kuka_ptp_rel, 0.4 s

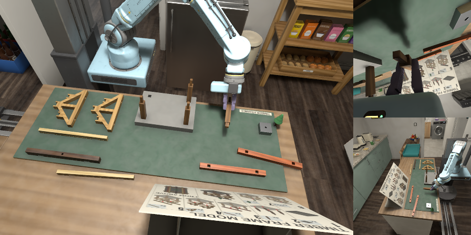R joints 26 36 -2 92 -54 45 90, 562 -361 95, 9 -55 -83, 98 -10 17, 17. Torso joints 478. Camera 396 -907 727, -3 60 -80, 99 11 4

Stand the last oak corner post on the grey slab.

PTP_REL {A1 5.88, A2 -9.52, A3 2.99, A4 6.82, A5 10.00, A6 -7.45, A7 5.73}
GRIP(0.0)
